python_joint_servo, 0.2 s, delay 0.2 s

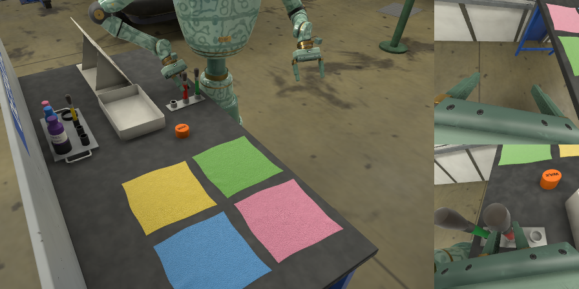R joints 7 68 -84 128 -29 -49 99, 214 -207 88, 61 37 -70, 52 -85 -1, 26. L joints -17 38 -4 127 37 -73 48, 381 328 158, 64 0 -77, 0 -100 0, 110. Torso joints 480. Base. Camera 1547 -421 885, -73 20 -65, 26 96 0
right.servo_j([0.117, 1.187, -1.460, 2.240, -0.507, -0.862, 1.727])
right.gripper.move(0.026)
left.servo_j([-0.303, 0.664, -0.065, 2.212, 0.650, -1.281, 0.840])
left.gripper.move(0.110)
torso.move(0.480)
base.move(0.000, 0.000, 0.000)

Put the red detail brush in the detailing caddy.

right.servo_j([0.117, 1.186, -1.459, 2.238, -0.507, -0.860, 1.726])
right.gripper.move(0.016)
